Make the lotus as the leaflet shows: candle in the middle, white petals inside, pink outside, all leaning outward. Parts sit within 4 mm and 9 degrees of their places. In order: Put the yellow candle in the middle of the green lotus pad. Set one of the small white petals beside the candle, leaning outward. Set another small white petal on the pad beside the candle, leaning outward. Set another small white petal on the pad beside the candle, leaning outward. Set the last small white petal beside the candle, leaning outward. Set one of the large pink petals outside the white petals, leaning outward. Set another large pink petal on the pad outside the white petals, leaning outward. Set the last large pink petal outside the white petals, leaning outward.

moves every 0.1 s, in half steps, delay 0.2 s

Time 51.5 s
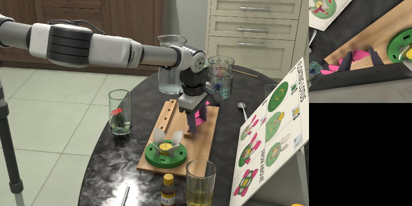C529 R533677529514598511444517419049e454589474

hold
hold
R502490500500500500496
R502476500
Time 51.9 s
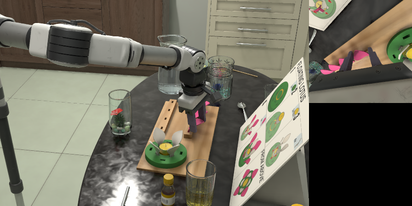C529 R533677529513598511443517419044e454589474

R500454498500502500500
R494442494500506500500
R485446479500520500500
R476458463500534502500
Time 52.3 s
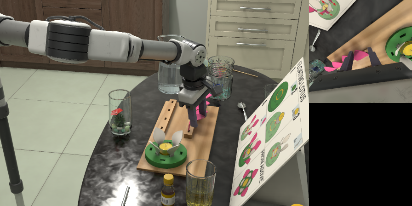C529 R533671529514598511443517420043e454587473

R463468442500554502500
R454470427498570502500
R447470417498578500500
R445468413500582500500
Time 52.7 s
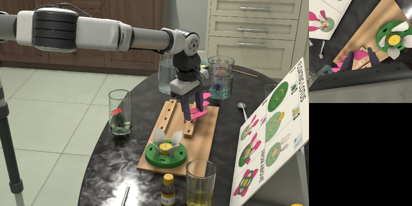C529 R528663520516599506422516439042e449578468

R441472410500584502500
R441476412500584502500e442472459
R443492419500584502500e446494457
R444510425500582500500e453518455
